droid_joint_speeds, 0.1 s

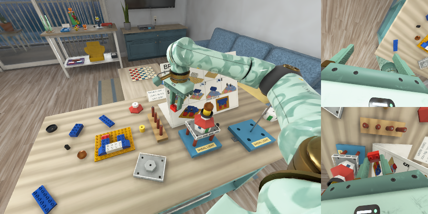R joints 88 63 -68 110 130 -124 -5, 482 -330 927, 1 0 -100, 100 7 1, 30. L joints 116 57 -81 84 -141 144 152, 533 379 1064, 0 0 -100, 0 -100 0, 110. Torso joints 239. Base. Camera 178 -50 1279, 62 -41 -67, -56 -83 0

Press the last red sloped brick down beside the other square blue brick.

[-0.01, 0.01, 0.01, -0.01, -0.01, 0.01, -0.02, 1.00, 0.00, -0.01, 0.00, 0.00, 0.00, 0.01, 0.01, 0.00, 0.000, 0.059, 0.193, 0.00]
